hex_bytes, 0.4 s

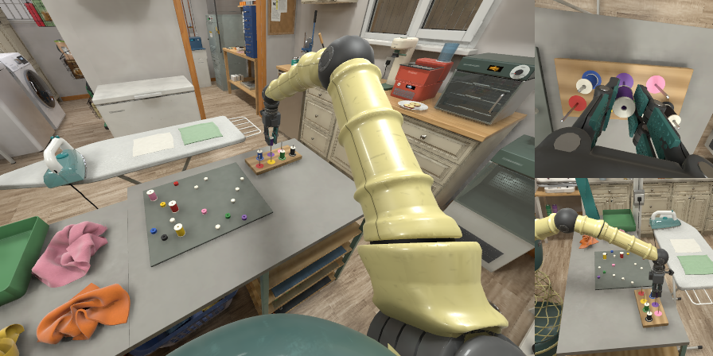R 19 505 906, 0 100 1, 95 0 32, 24. Base. Camera 625, 0 65 76, 100 0 0

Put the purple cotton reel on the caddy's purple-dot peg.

801804A11800800800FE6800800800
